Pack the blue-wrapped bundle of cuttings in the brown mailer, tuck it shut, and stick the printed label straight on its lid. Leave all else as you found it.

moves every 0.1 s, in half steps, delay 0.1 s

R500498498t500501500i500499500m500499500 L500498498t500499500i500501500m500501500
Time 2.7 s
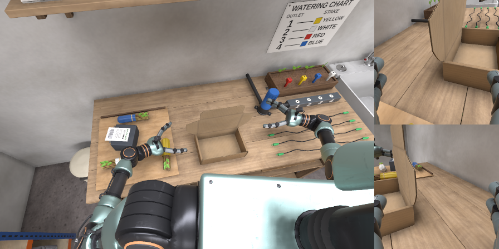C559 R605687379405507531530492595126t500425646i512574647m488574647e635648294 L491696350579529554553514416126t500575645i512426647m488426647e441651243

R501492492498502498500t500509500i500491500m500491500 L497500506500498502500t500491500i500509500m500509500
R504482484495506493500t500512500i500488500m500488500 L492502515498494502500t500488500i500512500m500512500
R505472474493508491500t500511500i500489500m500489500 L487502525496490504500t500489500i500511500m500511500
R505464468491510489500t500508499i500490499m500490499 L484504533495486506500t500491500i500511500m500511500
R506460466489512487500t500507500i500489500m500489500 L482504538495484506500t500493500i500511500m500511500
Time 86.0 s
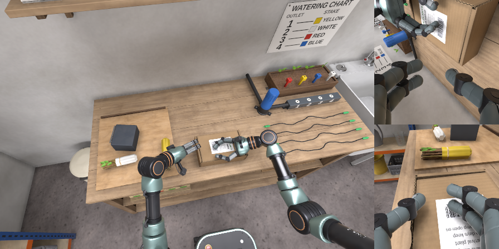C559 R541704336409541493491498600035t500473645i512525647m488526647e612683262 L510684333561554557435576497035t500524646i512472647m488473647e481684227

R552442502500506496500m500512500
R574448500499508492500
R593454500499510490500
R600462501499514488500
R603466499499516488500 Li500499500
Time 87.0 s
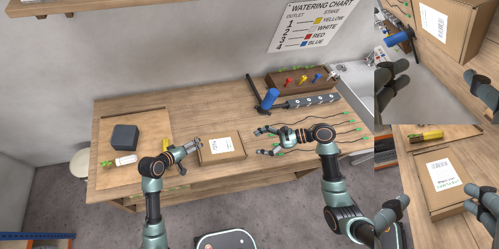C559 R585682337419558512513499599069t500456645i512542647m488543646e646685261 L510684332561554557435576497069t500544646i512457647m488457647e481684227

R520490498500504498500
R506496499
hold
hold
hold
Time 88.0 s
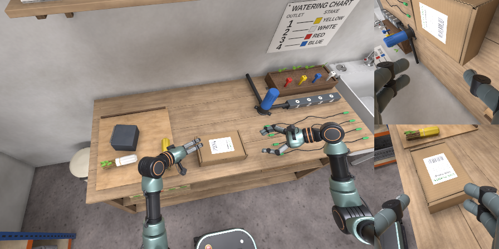C559 R590681337420559513515499599069t500456645i512542647m488543646e653684261 L510684333561555557435576497069t500544646i512457647m488457647e481684227

done
